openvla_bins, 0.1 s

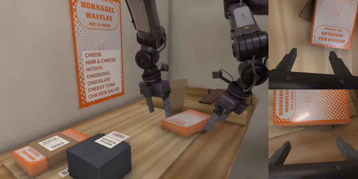R 288 115 643, -27 80 53, 75 -17 64, 103. L 96 82 692, 24 91 32, 65 9 -75, 72. Base. Camera 324, -3 -97 -23

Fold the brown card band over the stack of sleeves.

124 132 133 132 136 132 255 131 139 123 137 137 123 168 128 128 128
